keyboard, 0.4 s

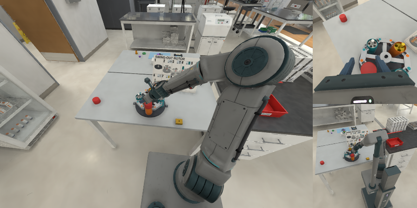R -82 523 489, -54 74 40, 60 0 80, 64. Base. Head 6 50. Camera 690, 0 76 64, 100 0 0

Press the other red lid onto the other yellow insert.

> a90 f8 w22 i1 q2 j1
